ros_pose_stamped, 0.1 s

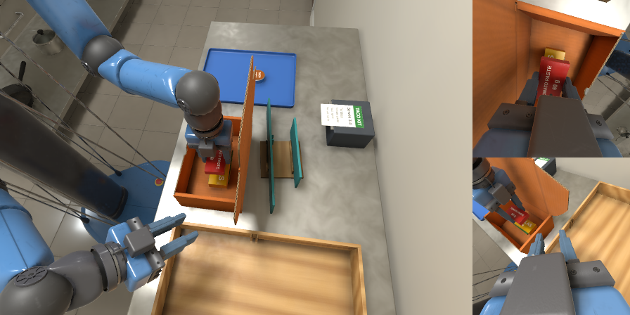R 488 -213 1036, 57 59 -57, 71 -70 -1, 32. L 505 -15 961, 4 -2 -100, -100 -4 -4, 48. Base. Camera 617 -295 1511, -10 46 -88, 99 14 -4
right_pose: {position: {x: 0.4876, y: -0.2132, z: 1.0357}, orientation: {x: -0.819, y: -0.341, z: -0.425, w: 0.181}}
right_gripper: {position: 0.0322}
left_pose: {position: {x: 0.5050, y: -0.0149, z: 0.9610}, orientation: {x: -0.722, y: 0.692, z: -0.019, w: 0.006}}
left_gripper: {position: 0.0477}
base: {forward: 0.0000, left: 0.0000, turn_left: 0.000}

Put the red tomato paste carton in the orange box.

right_pose: {position: {x: 0.4876, y: -0.2127, z: 1.0359}, orientation: {x: -0.819, y: -0.341, z: -0.425, w: 0.181}}
left_pose: {position: {x: 0.5048, y: -0.0216, z: 0.9347}, orientation: {x: -0.716, y: 0.698, z: 0.000, w: 0.002}}
left_gripper: {position: 0.0442}
base: {forward: 0.0000, left: 0.0001, turn_left: 0.000}
